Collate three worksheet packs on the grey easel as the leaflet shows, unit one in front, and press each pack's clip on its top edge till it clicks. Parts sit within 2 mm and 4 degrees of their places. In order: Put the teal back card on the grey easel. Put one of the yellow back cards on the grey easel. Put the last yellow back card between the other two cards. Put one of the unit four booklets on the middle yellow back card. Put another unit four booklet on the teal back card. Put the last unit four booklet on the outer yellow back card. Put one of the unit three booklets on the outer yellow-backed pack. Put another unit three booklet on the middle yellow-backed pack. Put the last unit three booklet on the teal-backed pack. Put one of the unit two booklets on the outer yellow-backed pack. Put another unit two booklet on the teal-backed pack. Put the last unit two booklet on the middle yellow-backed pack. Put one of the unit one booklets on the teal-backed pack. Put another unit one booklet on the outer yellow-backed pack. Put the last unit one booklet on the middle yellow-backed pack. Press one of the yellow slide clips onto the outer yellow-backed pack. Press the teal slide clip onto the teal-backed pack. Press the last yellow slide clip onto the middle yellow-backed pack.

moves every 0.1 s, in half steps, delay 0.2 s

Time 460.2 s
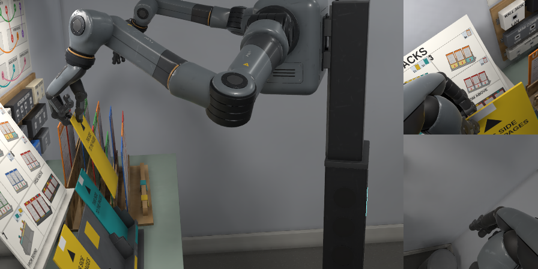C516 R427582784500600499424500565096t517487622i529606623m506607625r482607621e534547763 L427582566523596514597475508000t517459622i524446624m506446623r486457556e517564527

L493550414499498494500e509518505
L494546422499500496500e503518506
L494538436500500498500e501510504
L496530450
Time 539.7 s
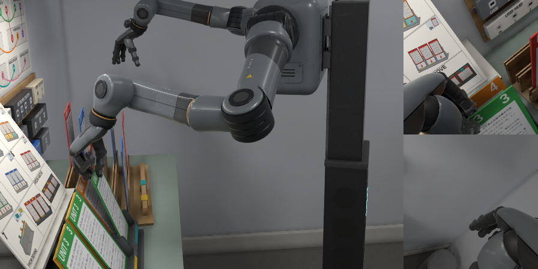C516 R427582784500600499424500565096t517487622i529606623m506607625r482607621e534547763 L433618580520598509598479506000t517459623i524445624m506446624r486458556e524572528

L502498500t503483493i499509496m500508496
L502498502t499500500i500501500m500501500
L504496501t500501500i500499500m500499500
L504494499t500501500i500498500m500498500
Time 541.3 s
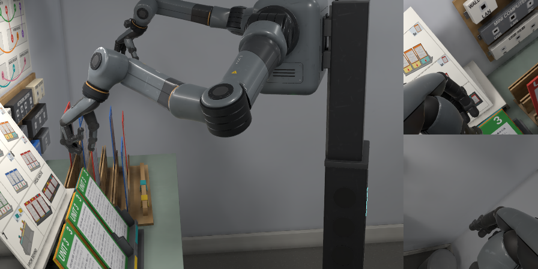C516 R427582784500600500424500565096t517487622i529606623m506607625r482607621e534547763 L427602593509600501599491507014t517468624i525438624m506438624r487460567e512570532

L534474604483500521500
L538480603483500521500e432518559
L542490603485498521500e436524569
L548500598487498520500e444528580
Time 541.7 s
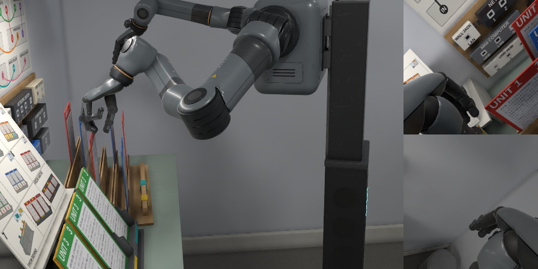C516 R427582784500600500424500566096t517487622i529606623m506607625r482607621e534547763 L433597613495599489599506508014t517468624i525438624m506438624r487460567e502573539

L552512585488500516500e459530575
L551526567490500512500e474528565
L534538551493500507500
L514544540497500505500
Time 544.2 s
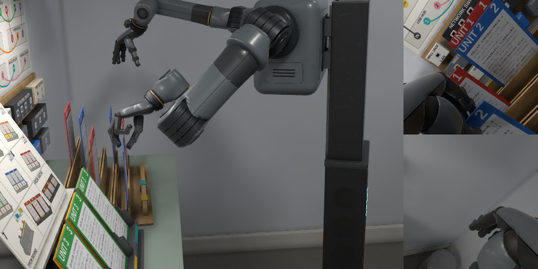C516 R427582784500600500424500565096t517487622i529606623m506607625r482607621e534547763 L441619643478595477597524508013t517468624i525438624m506438624r487460567e489585566

Lt500495500i500505500m500504500
Lt500495500i500505500m500504500
Li500505500m500504500
Lt500499500i500502500m500504500
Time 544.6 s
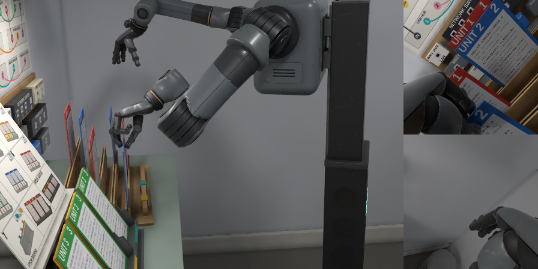C516 R427582784500600500424500565096t517487622i529606623m506607625r482607621e534547763 L442619643478595477597524508004t517463624i524443625m506442624r487460567e489585566

Lt501495498i500503499m500502499
Lt502481493i499509496m500507496r500500498
L500492500t504469485i499515493m500512493r500500497
L500482500502498498500t505465482i499518492m500515492
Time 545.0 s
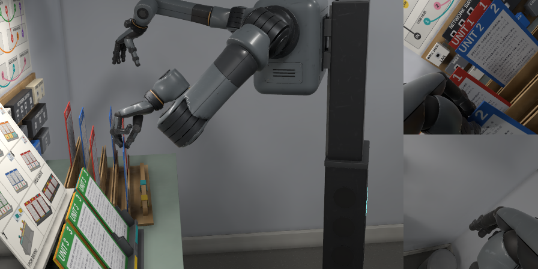C516 R427582784500600499424500565096t517487622i529606623m506607625r482607621e534547763 L442619643478595477597524508000t517461623i524445625m506445624r487460566e489585566

L500464500m500515491r500500497
L500448502499498496500r500500497
L494446501499498492500t506468483i498519491r500500497
L488452498500500488500r500500497
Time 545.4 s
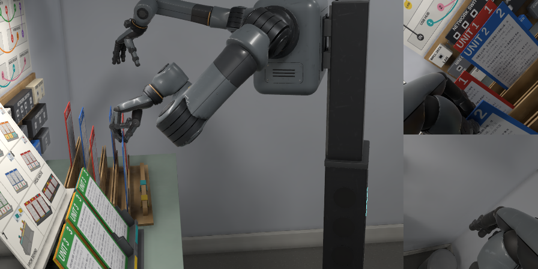C516 R427582784500600500424500565096t517487622i529606623m506607625r482607621e534547763 L442611643480595477597522509000t516459623i524445625m506445624r487460562e488585567

L469454483501504482500e485476492
L452456467502506475500r500499497e486470478
L447454445502510473500e494466462
L448450425502514475500e504464447
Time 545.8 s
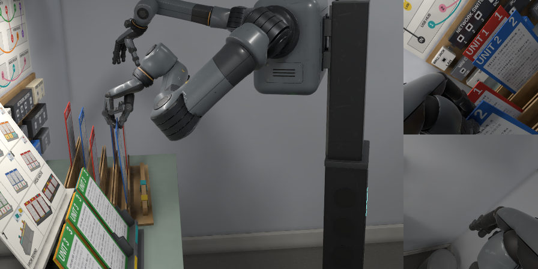C516 R427582784500600499424500565096t517487622i529606623m506607625r482607621e534547763 L436601640493597479599508507000t516459623i524446625m506445624r487459559e485580566

L458452409503512479500r500499499e515466437
L471458401502510484500
L484468397500508484500
L496478395500504484500
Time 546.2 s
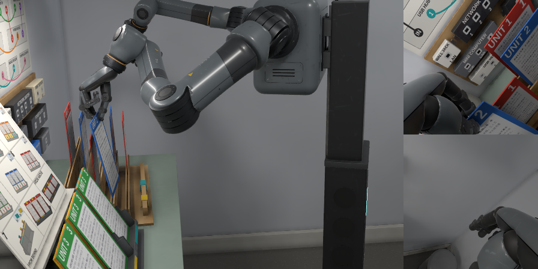C516 R427582784500600499424500565096t517487622i529606623m506607625r482607621e534547763 L427592621508598480600492497000t516459623i524446625m506445624r487458557e487573553

L506486392500498484500
L511492391500496486500
L513498391500496486500
L514502393500498486500
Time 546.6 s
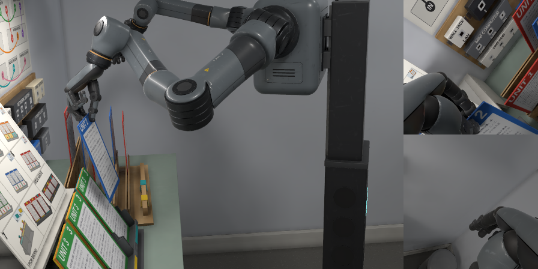C516 R427582784500600499424500565096t517487622i529606623m506607625r482607621e534547763 L428588597519596481598480496000t516459623i524446625m506446624r487458557e498568539

L511504391500498486500
L509506391500496488500
L508506392500496490500
L504508392499498492500
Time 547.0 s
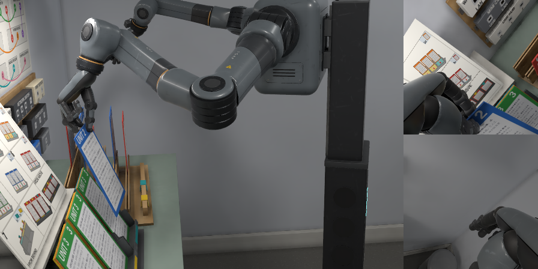C516 R427582784500600499424500565096t517487622i529606623m506607625r482607621e534547763 L431589573529594482596471498000t516459623i524446625m506446624r487458557e510565530

L501510391499500492500
L501512391499498494500
L498514393499498496500
L495516391497498496500
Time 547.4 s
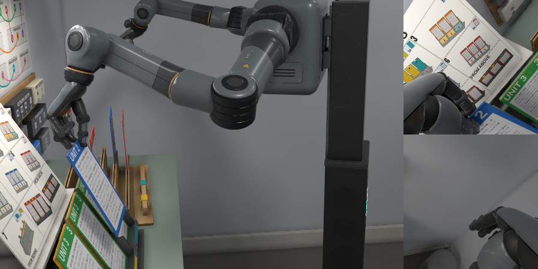C516 R427582784500600499424500565096t517487622i529606623m506607625r482607621e534547763 L432592549534593483594465498000t516459623i524446625m506446624r487458557e519565527

L495518391
L496520393498498498500
L495520402
L494518410498498500500
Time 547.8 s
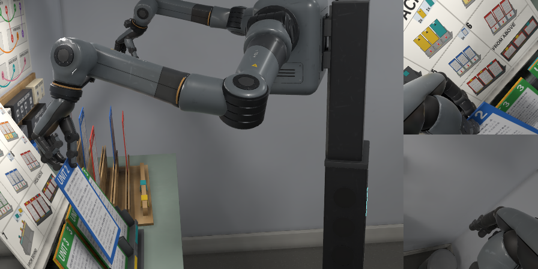C516 R427582784500600499424500565096t517487622i529606623m506607625r482607621e534547763 L431596525536592484593463500000t516459623i524446625m506446624r487458557e522564525

L495514426
L497510442498498500500
L498506462
L499502478
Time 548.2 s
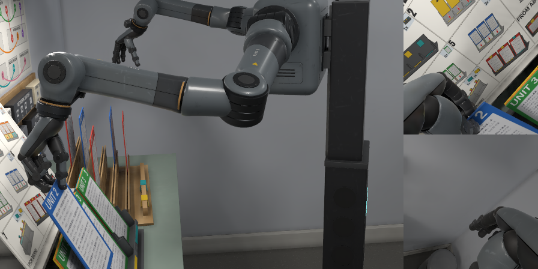C516 R427582784500600500424500565096t517487622i529606623m506607625r482607621e534547763 L430599509536592484593463501000t516459623i524446625m506446624r487458557e522563525

L498500490
Lt507468482r500499499
hold
hold
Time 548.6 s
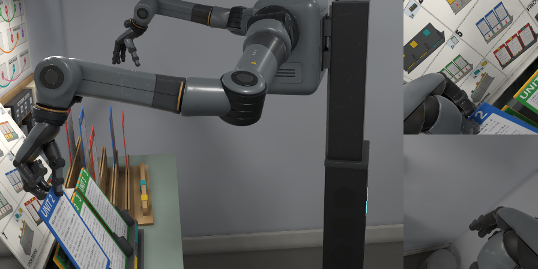C516 R427582784500600500424500565096t517487622i529606623m506607625r482607621e534547763 L429600505536592484593463501000t516459623i524446625m506446624r487458557e521562525

L502508502498498502500
L507518503497494505500
L519532503495492507500
L531544505494494511500
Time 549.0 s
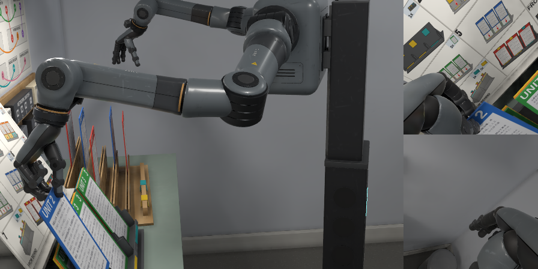C516 R427582784500600500424500565096t517487622i529606623m506607625r482607621e534547763 L430602505535592483594465504000t516459623i524446625m506446623r486457556e523564525

L542550508496496515500
L548548507498498516500
L539544504500500510500
L525540504499500504500
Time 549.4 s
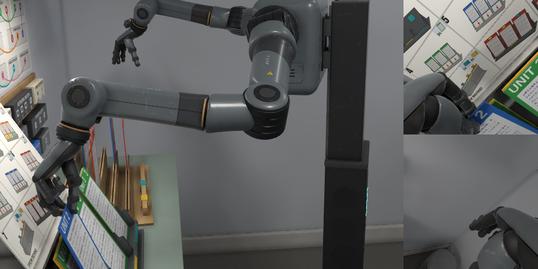C516 R427582784500600499424500565096t517487622i529606623m506607625r482607621e534547763 L438612506526595482597475508000t516459623i524446624m506446623r486457556e537572526

L513528504
L507518503
L502508500
L502502500
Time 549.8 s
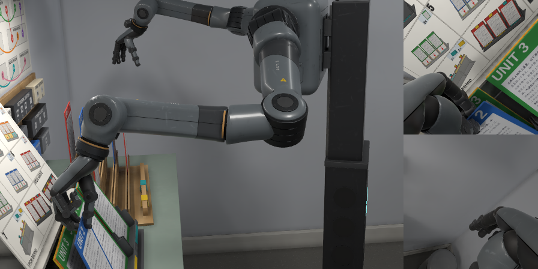C516 R427582784500600500424500565096t517487622i529606623m506607625r482607621e534547763 L442619506524595481597477509000t516459623i524446624m506446623r486457556e542575527

hold
hold
L502502500t505475489i499514494m500511495
L504500499t502491497i500505498m500504498
L504498501t500501500i500499500m500499500
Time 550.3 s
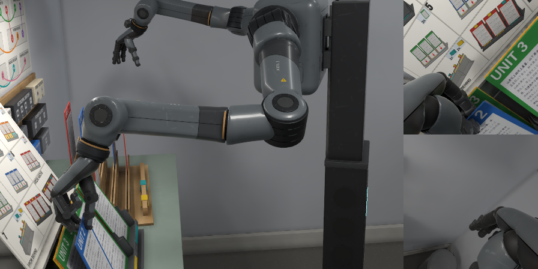C516 R427582784500600500424500565096t517487622i529606623m506607625r482607621e534547763 L442619506524595481597477509000t516459623i524446624m506446623r486457556e542575527

L504498501t500501500m500499500
L498494498t500501500i500498500m500498500
L490490498t500501500i500498500m500498500
L479486497t500506500i501494500m500494500r500501502
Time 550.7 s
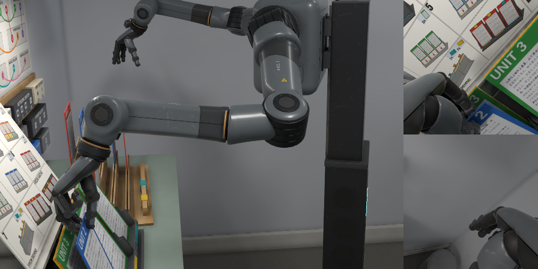C516 R427582784500600500424500565096t517487622i529606623m506607625r482607621e534547763 L442618507524595481597477509001t516461623i524444625m506444624r486457556e543575527

L471482498t501507500m500494500r500501505
L467468499t501505500r500501505
L466458501m500499501r500501505
L472458518500500502500t500501500r500501505
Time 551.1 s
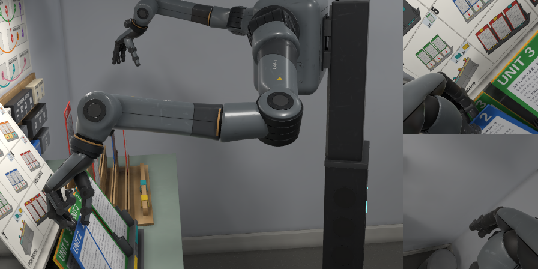C516 R427582784500600500424500565096t517487622i529606623m506607625r482607621e534547763 L437615506524595481597477509012t517467623i525439625m506438624r487458560e536573526

L482466539r500501504
L490476566501500504500r500501503e496496499
L495484588
L499488599503500504500
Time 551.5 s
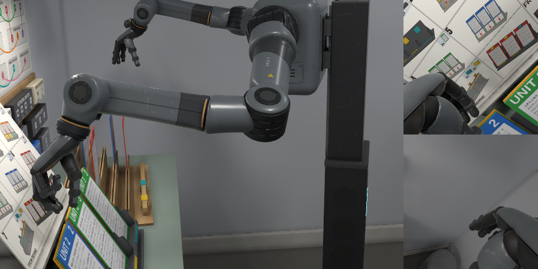C516 R427582784500600500424500565096t517487622i529606623m506607625r482607621e534547763 L432607510524595481597478509014t517468623i525438625m506438625r487459565e532571526

L498490606503500504500
L498490608503500504500
L498490608503500504500
L498490608503500504500
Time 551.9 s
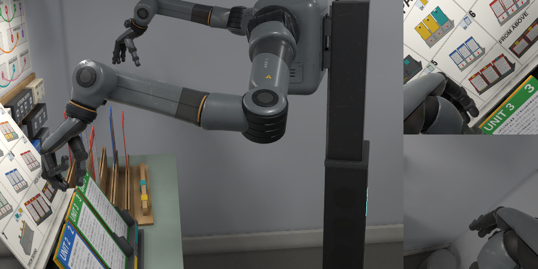C516 R427582784500600500424500565096t517487622i529606623m506607625r482607621e534547763 L431604531521596482598481509014t517468623i525438625m506438625r487460566e532573527

L498490606
L498488606503500504500
L498488608e455502513
L498490608503500504500
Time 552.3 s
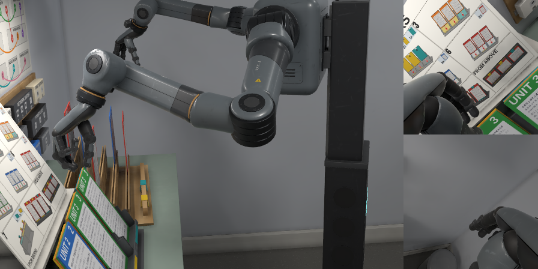C516 R427582784500600500424500565096t517487622i529606623m506607625r482607621e534547763 L431602555518597483598483509014t517468623i525438625m506438625r487460566e526575529

L498490608503500504500
L498490606503500506500
L498490606503500506500
L498492608503498506500
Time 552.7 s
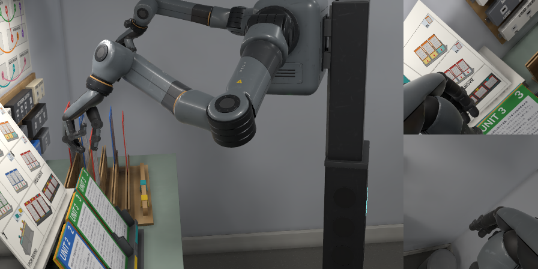C516 R427582784500600500424500565096t517487622i529606623m506607625r482607621e534547763 L430599582515598484599487509014t517468623i525438625m506438625r487460566e511577536

L498492608503498506500
L500494605503500508500
L500496607503500508500
L498496608504500510500e447508565
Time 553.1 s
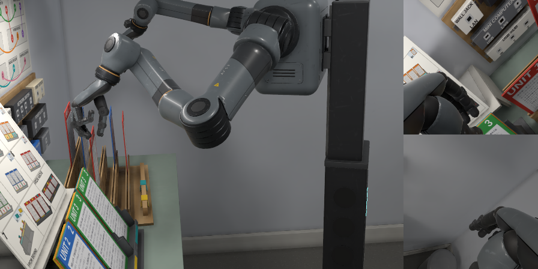C516 R427582784500600500424500566096t517487622i529606623m506607625r482607621e534547763 L430597606510598486599491510014t517468623i525438625m506438625r487460566e498580548

L498496606504500510500
L500498605504500510500
L500498607504500512500
L498500608504500514500
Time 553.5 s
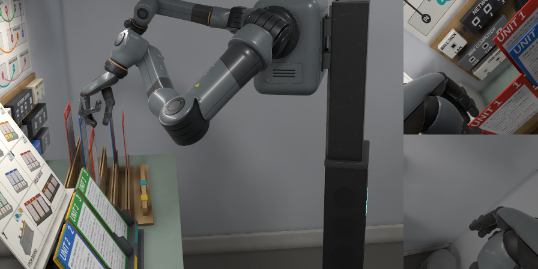C516 R427582784500600500424500566096t517487622i529606623m506607625r482607621e534547763 L429597630504599488599498510014t517468623i525438625m506438625r487460566e487582564

L498500606506500511500
L500500605506500511500e474492579
L500500605504498514500e478488580
L500500605504498514500e483488584
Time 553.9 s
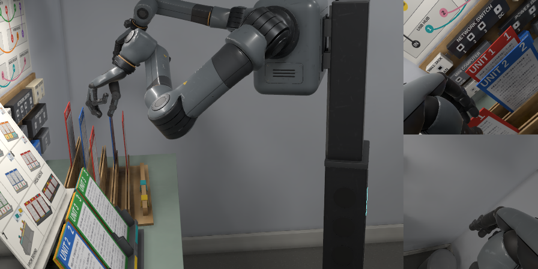C516 R427582784500600500424500566096t517487622i529606623m506607625r482607621e534547763 L429596654495599490599506510014t517468623i525438625m506438625r487460566e481582582

L500500607506500511500e489486585
L498498608506500511500e493482586
L498498608504500514500
L498500606504500514500
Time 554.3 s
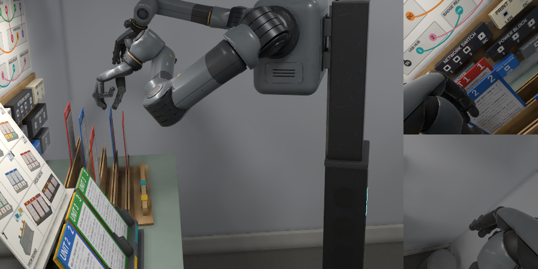C516 R427582784500600500424500565096t517487622i529606623m506607625r482607621e534547763 L428597678487599493598514512014t517468623i525438625m506438625r487460566e478579601

L496502602506500511500
L488512591505500509500
L480522578503500508500
L476528556503500506500
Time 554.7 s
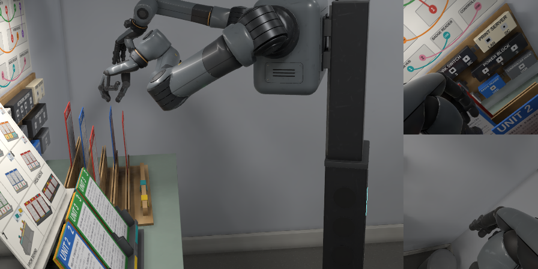C516 R427582784500600500424500566096t517487622i529606623m506607625r482607621e534547763 L428597699479598495597522513014t517468623i525438625m506438625r487460566e479575616

L475528536
L481524519
L487514510
L494508503
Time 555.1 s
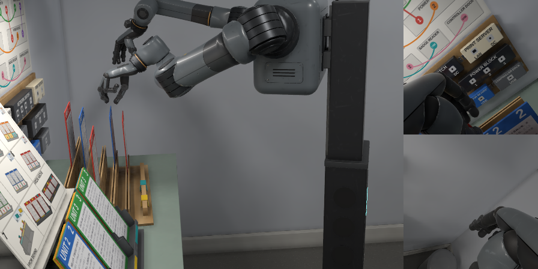C516 R427582785500600500424500566096t517487622i529606623m506607625r482607621e534547763 L423602712475597496596525514014t517468623i525438625m506438625r487460566e483570630

hold
hold
hold
hold
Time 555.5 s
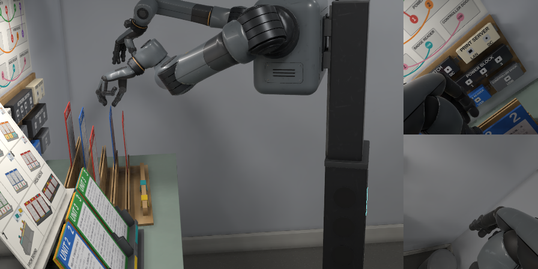C516 R427582784500600500424500565096t517487622i529606623m506607625r482607621e534547763 L422604714475597496596525513014t517468623i525438625m506438625r487460566e484570632

hold
L498500498
hold
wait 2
L504508499e493494497
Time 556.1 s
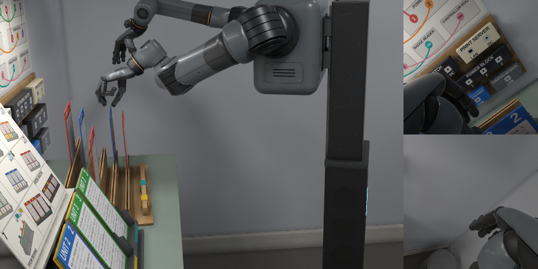C516 R427582784500600499424500565096t517487622i529606623m506607625r482607621e534547763 L421604714475597496596525513014t517468623i525438625m506438625r487460566e484570631

L506520501e493494495
L506532501e497500496
L506540501502500498500e504506499
L504534499e504506499
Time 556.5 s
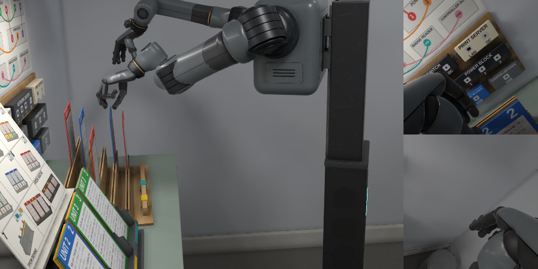C516 R427582784500600499424500565096t517487622i529606623m506607625r482607621e534547763 L422607714475597496596525513014t517468623i525438625m506438625r487460566e483569631

L502522500
L502512500
hold
hold
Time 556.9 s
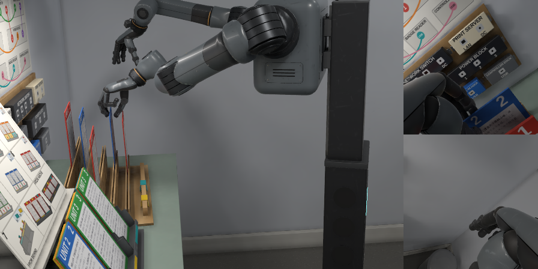C516 R427582784500600500424500565096t517487622i529606623m506607625r482607621e534547763 L423614714476597497596524514014t517468623i525438625m506438625r487460566e484570631

hold
Lt500496500i499505500m500506500
hold
Lt500496500i499506500m500506500
Lt500496500i499506499m500506499
Lt500496500i499506499m500505499
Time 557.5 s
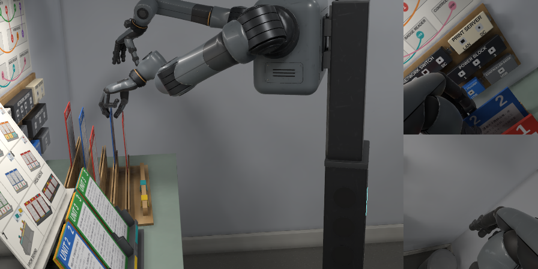C516 R427582784500600499424500565096t517487622i529606623m506607625r482607621e534547763 L423614714476597497596524514008t517466623i525441625m506442625r487460566e484570631

Lt500496500i500504500m500504500
Lt501494498i500502499m500503498
Lt502480492i499509496m500509495r500500498
L500496500t504469484i499515492m500514490r500500497
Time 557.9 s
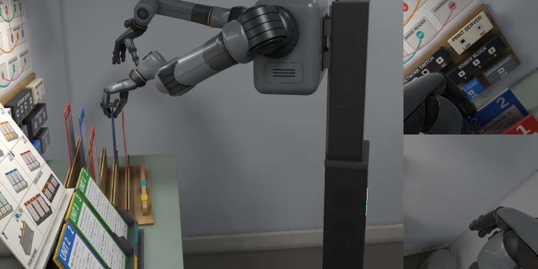C516 R427582784500600499424500565096t517487622i529606623m506607625r482607621e534547763 L423614714476597497596524514000t517463624i524446625m506447625r487460566e484570631

L500488500t505468483i499516492m500516490e492490499
L500472500500500498500t505468483i499517492m500517490r500500497
L502456500t505469484r500500497
L502444498499500496500
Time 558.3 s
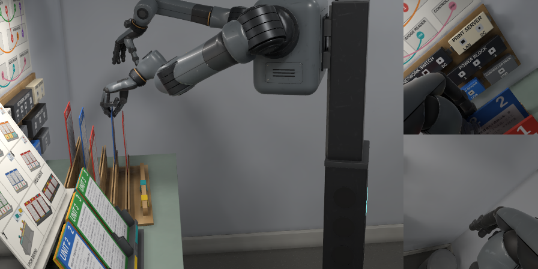C516 R427582784500600499424500565096t517487622i529606623m506607625r482607621e534547763 L423613714476597497596524514000t516460623i524447624m506447624r487460563e483569630

L499442496501500492500r500500497
L495444483502500490500
L492452459502500488500
L494462432502502486500i499518492m500516491r500499498e466500436
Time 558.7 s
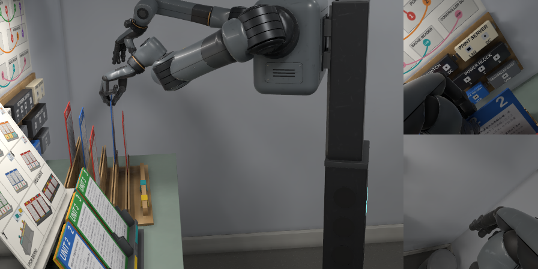C516 R427582784500600499424500565096t517487622i529606623m506607625r482607621e534547763 L423601713481598498597519513000t516460623i524447624m506447624r487460560e480565628

L496466412502502484500e460496413
L499472403502502484500e468500408
R500498498 L502474396500502484500r500499499e480508408
L504478398500502484500e488510411
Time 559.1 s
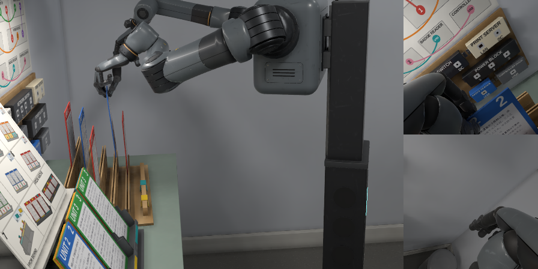C516 R427582785500600499424500565096t517487622i529606623m506607625r482607621e534547763 L422593701490599500599510512000t516460623i524447624m506448624r487459558e474565616

R502500502 L505482400502502484500
L504484396502502484500
L504486394500502484500
L504488394500502484500
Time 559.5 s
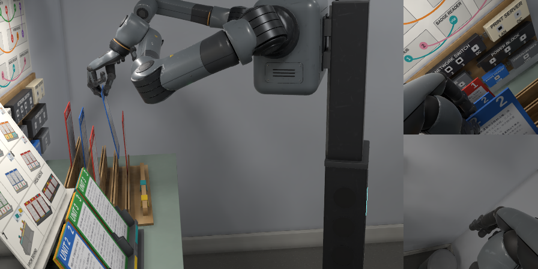C516 R427582784500600499424500565096t517487622i529606623m506607625r482607621e534547763 L423588678501600501599499510000t516460623i524447624m506448624r487458557e471568596

L506490396502504484500
L506490396502504486500e521498416
L506492396500502486500e520476406
L504494396500502486500e523460401
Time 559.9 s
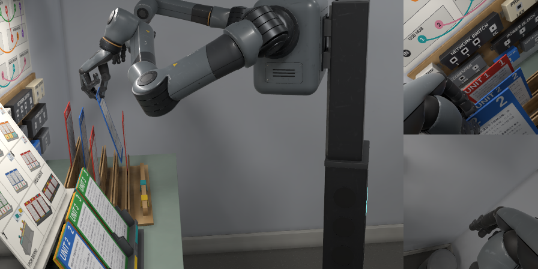C516 R427582784500600499424500565096t517487622i529606623m506607625r482607621e534547763 L424585655512599502599488508000t516460623i524447624m506448624r487458557e474571578

L504498392500502484500e532458404
L504502394502504486500e542472417
L502506394502502488500e549486426
L500512397500502488500e549488436
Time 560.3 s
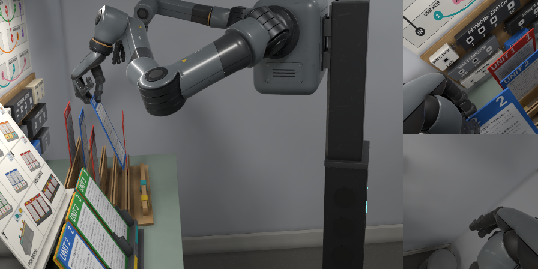C516 R427582784500600499424500565096t517487622i529606623m506607625r482607621e534547763 L425584632521598502598479505000t516461623i524447624m506448624r487458557e480564557

L497518399500502488500
L493524400500500490500
L491530400500498490500
L490534408499498492500
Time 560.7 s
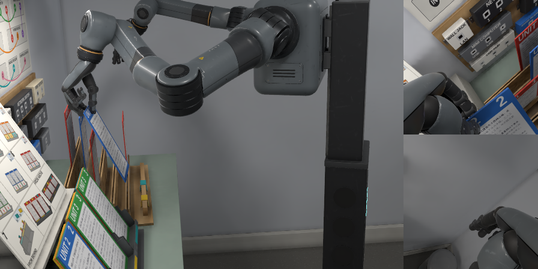C516 R427582784500600499424500565096t517487622i529606623m506607625r482607621e534547763 L426586609530595503595470503000t516461623i524447624m506448624r487458557e491561541

L488536421499498496500
R500500500 L486534435500498498500
L486528452500498498500
L491520465e512514498
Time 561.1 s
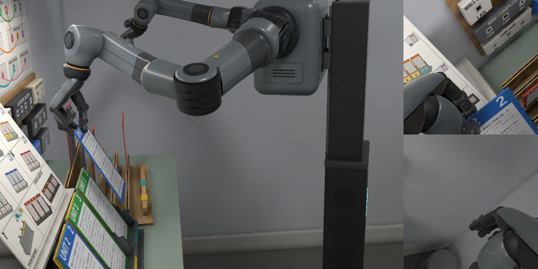C516 R427582784500600499424500565096t517487622i529606623m506607625r482607621e534547763 L423595587535594504593465504000t516461623i524447624m506448624r487458557e502559533

L494514477498498500500
L496508488t506469484i499518491r500499499
hold
hold
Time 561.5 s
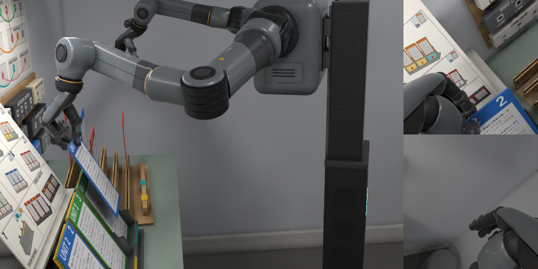C516 R427582784500600500424500565096t517487622i529606623m506607625r482607621e534547763 L421599581536593504593464505000t516461623i524447624m506448624r487458557e503561532

hold
hold
hold
L502498502
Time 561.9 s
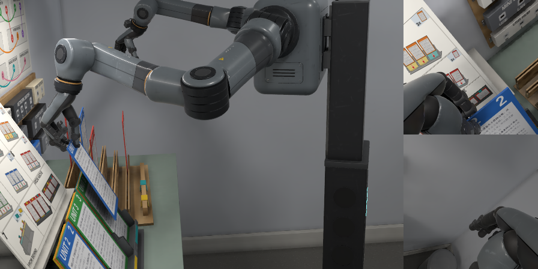C516 R427582784500600500424500565096t517487622i529606623m506607625r482607621e534547763 L421599580536593504593464506000t517461623i524447624m506448624r486457556e503561533

hold
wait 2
L504508499502500502500
L508518501503500508500
L518534501502502514500
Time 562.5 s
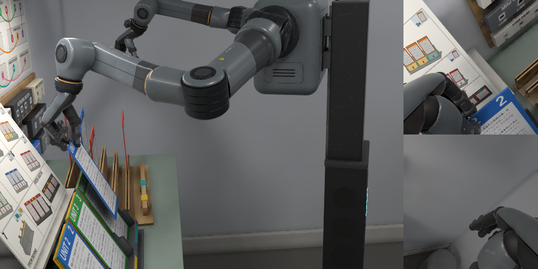C516 R427582784500600500424500565096t517487622i529606623m506607625r482607621e534547763 L421599581535593504593464506000t517461623i524447624m506448624r486457556e504561532

L533546503501502518500
L543550505501502518500i499518491m500514492
L548550507500500516500
L539546506500500510500
